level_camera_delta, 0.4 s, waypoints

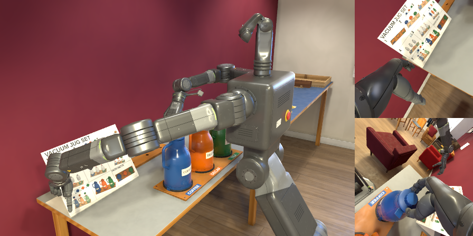R -15 521 1314, 0 100 0, -42 0 -91, 52, tips 15 13 124, 24 80 125, 7 80 125, -10 40 66, -21 40 59. L -417 647 956, 0 100 0, 41 0 -91, 92, tips 15 6 125, 23 -101 125, 6 -100 125, -10 -41 66, -21 -39 59. Base. Camera 811, -1 33 94, 100 2 0

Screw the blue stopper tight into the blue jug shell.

R500500499500477500501t500499500m500501500r500500500l500500500 L500501499500500500501t500500500i500501501m500500500r500500499l500500500 B500500500
